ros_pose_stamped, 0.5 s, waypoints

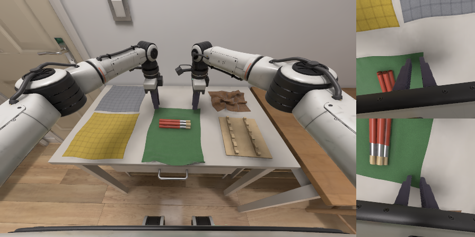R 616 -86 841, 0 0 -100, 100 -1 0, 22. L 622 114 841, 0 0 -100, 100 -2 0, 22. Base. Head 0 48. Camera 149 0 1259, 67 0 -74, 0 -100 0
right_pose: {position: {x: 0.6163, y: -0.0857, z: 0.8413}, orientation: {x: 0.712, y: 0.703, z: -0.001, w: 0.001}}
right_gripper: {position: 0.0225}
left_pose: {position: {x: 0.6215, y: 0.1142, z: 0.8412}, orientation: {x: 0.715, y: 0.699, z: 0.002, w: 0.001}}
left_gripper: {position: 0.0219}
base: {forward: 0.0000, left: 0.0000, turn_left: 0.000}
head: {pan: 0.002, tilt: 0.839}

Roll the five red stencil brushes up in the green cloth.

right_pose: {position: {x: 0.6145, y: -0.0930, z: 0.8132}, orientation: {x: 0.715, y: 0.699, z: 0.002, w: -0.002}}
left_pose: {position: {x: 0.6260, y: 0.1111, z: 0.8133}, orientation: {x: 0.712, y: 0.702, z: -0.001, w: 0.004}}
